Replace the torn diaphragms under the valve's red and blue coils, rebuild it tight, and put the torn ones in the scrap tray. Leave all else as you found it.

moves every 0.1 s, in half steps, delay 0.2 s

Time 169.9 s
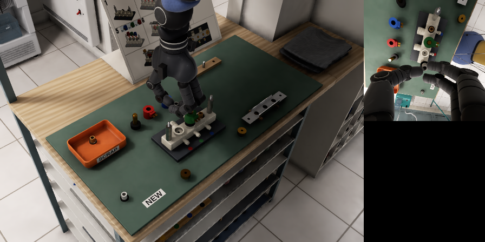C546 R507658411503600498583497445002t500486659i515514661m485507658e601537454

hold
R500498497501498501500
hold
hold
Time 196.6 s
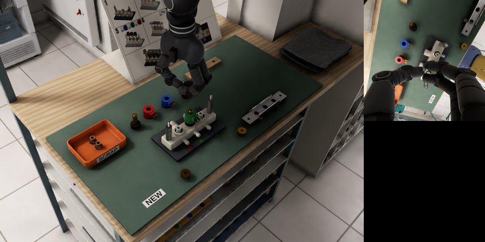C546 R511658426504600503588498452000t500488658i515511661m485507659e607536457

R493518449
R498522474t500502499i500497498
R500514489t500501499
R500502494
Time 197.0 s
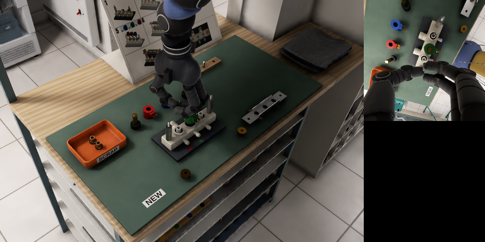C546 R509661412504600502588497452000t500488658i515511661m485507659e600536453

Rm500501501
hold
R500500497499500501500
R501510499496500507500
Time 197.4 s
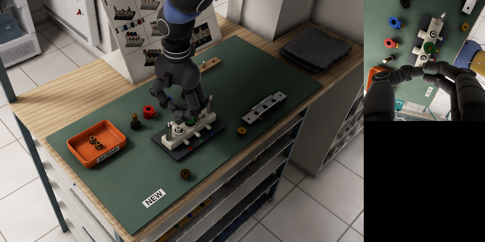C546 R509662412504600502588497452000t500488658i515511660m485508659e599538453

R501522499493500513500
R503540500494500511500t500502499
R501550499i500497499e499536520
R499546496e488530508
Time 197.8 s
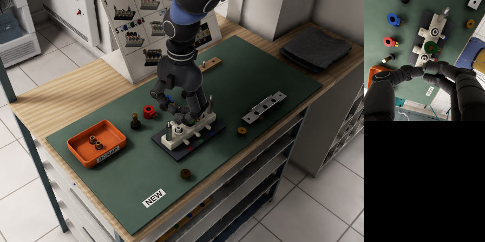C546 R509666411499600498588500453000t500488658i515511660m485508659e602541457

R497532494e491522505
R500514497
hold
hold
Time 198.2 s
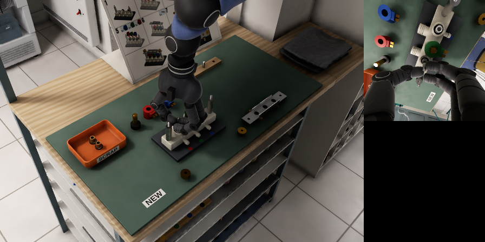C546 R508674411498600498588501453000t500488658i515511660m485508659e601546459

hold
hold
R502500496
R502506496
R500512497
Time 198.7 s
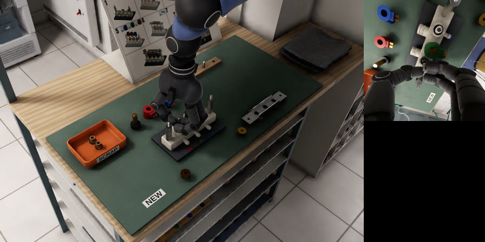C546 R509675412497600498588501452000t500488658i515511660m485508659e601547460

hold
R500502497
hold
hold
